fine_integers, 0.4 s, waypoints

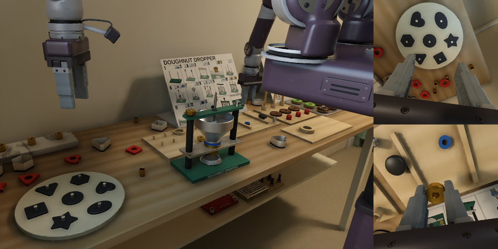R 465 -339 99, 1 -1 -100, 40 92 0, 27. L 404 475 290, 0 0 -100, -65 76 0, 60. Base. Camera -169 740 480, 63 -68 -38, -72 -69 3
46543,-33871,9932,6333,30706,-69,2728,40373,47539,29024,10782,-29487,-70,5997,0,0,0

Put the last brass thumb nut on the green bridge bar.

43169,-26712,13023,-4751,31053,11,2239,40359,47561,29025,10782,-29491,-55,5997,-1,-5,2
